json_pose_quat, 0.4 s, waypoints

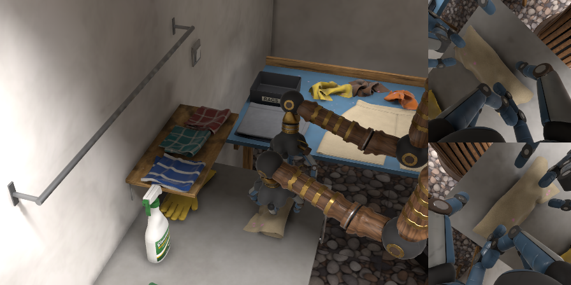R 512 -244 985, -6 27 -96, 100 0 -6, 140, tips 0 -97 179, -25 0 113, 0 62 179, 6 0 165. L 510 -104 984, -5 -41 -91, -100 0 5, 104, tips 0 61 185, -26 0 113, 0 -62 179, 6 0 165. Base. Camera 279 1205 2206, 27 -76 -59, -95 -32 -1
{"right": {"position": [0.512, -0.244, 0.985], "rotation": [0.119, -0.705, -0.695, -0.077], "gripper": 0.140, "thumb": [0.000, -0.097, 0.179], "index": [-0.025, 0.000, 0.113], "middle": [0.000, 0.062, 0.179], "ring": [0.006, 0.000, 0.165]}, "left": {"position": [0.510, -0.104, 0.984], "rotation": [0.165, 0.693, -0.689, 0.131], "gripper": 0.104, "thumb": [0.000, 0.061, 0.185], "index": [-0.026, 0.000, 0.113], "middle": [0.000, -0.062, 0.179], "ring": [0.006, 0.000, 0.165]}, "base": [0.000, 0.000, 0.000]}

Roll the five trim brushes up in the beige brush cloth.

{"right": {"thumb": [0.000, -0.098, 0.179], "index": [-0.026, 0.000, 0.114], "ring": [0.007, 0.000, 0.164]}, "left": {"position": [0.511, -0.104, 0.984], "gripper": 0.128, "thumb": [0.000, 0.088, 0.182], "ring": [0.007, 0.000, 0.164]}}
